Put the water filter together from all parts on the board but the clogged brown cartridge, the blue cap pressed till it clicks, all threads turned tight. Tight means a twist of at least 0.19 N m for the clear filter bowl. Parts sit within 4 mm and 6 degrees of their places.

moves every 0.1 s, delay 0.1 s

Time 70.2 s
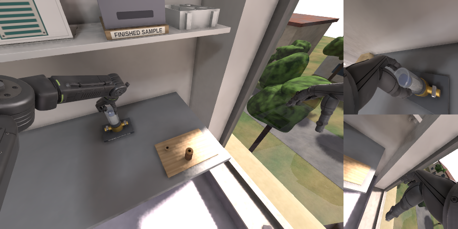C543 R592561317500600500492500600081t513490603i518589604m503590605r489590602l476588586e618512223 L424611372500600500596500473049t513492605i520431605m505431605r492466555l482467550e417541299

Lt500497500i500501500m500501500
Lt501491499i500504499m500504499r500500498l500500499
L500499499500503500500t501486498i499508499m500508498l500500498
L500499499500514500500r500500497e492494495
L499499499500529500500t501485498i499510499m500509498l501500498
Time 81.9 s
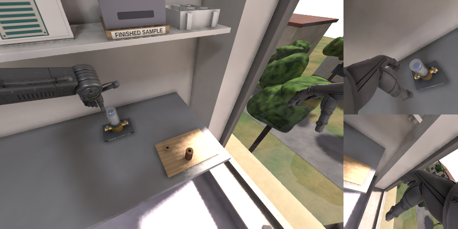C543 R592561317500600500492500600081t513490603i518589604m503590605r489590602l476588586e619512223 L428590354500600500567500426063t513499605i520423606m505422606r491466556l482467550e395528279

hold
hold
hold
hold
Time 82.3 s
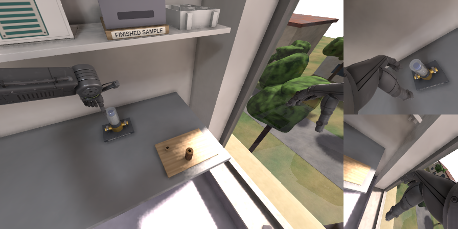C543 R592561317500600500492500600081t513490603i518589604m503590605r489590602l476588586e619512223 L428590354500600500567500426063t513499605i520423606m505422606r491466556l482467550e395528279

done
